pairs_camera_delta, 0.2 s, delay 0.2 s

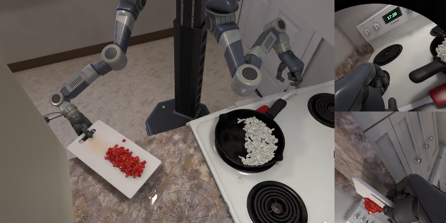R -307 104 1048, 70 26 -67, 23 80 55, 3, tips 16 38 124, 22 56 126, 3 55 125, -12 53 121, -27 49 109. L 503 -114 1091, 5 82 57, -59 -43 68, 16, tips 17 -26 106, 17 -69 107, 6 -43 74, -10 -40 66, -21 -39 60. Camera 1829, -3 -61 -79

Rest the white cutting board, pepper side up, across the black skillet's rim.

R: position x=+17 y=-16 z=-14 rotation rx=-1.1 ry=+0.7 rz=-1.6 grip=-3 thumb thumb_x=+2 thumb_y=+30 thumb_z=-15 index index_x=-3 index_y=-24 index_z=-11 middle middle_x=+2 middle_y=-8 middle_z=-3 ring ring_x=+0 ring_y=-3 ring_z=-1 little little_x=+0 little_y=+0 little_z=+0 | L: position x=+0 y=+0 z=+0 grip=+1 thumb thumb_x=+0 thumb_y=+0 thumb_z=+0 index index_x=+0 index_y=+0 index_z=+0 middle middle_x=+0 middle_y=-1 middle_z=+0 ring ring_x=+0 ring_y=+1 ring_z=-1 little little_x=+0 little_y=+0 little_z=+0
